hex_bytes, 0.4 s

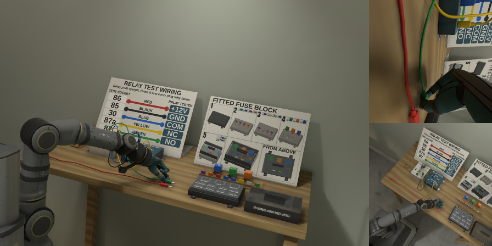R 5 627 1427, 68 70 -22, 31 0 95, 2, tips 12 30 105, 13 52 106, 6 37 62. Base. Camera 640, 3 27 96, 99 -11 0

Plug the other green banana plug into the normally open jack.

70C83E67A80C93497BFFF82892C75683B6E975C8008007D8800800800
